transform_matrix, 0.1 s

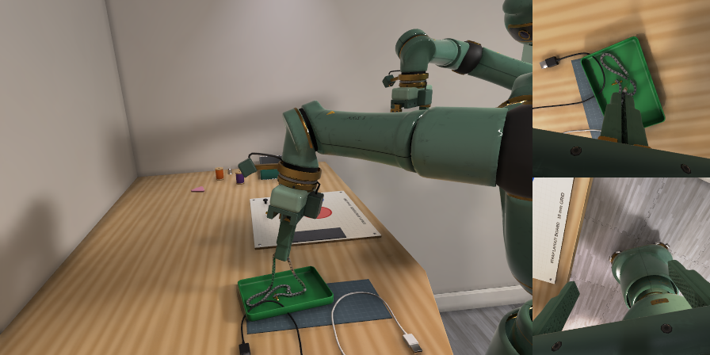R 404 81 195, 0 0 -100, 0 -100 0, 110. L 322 592 91, 11 20 -97, 53 -84 -12, 3. Camera -89 925 396, 76 -57 -31, -61 -79 -6
right matrix: 1.000 -0.001 -0.002 0.404 -0.001 -1.000 0.000 0.081 -0.002 0.000 -1.000 0.195; gripper: 0.110
left matrix: 0.842 0.527 0.111 0.322 0.500 -0.842 0.203 0.592 0.201 -0.116 -0.973 0.091; gripper: 0.003

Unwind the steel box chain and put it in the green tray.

right matrix: 1.000 -0.001 -0.001 0.404 -0.001 -1.000 0.000 0.081 -0.001 0.000 -1.000 0.195
left matrix: 0.845 0.525 0.096 0.315 0.506 -0.845 0.171 0.578 0.171 -0.096 -0.981 0.052; gripper: 0.000
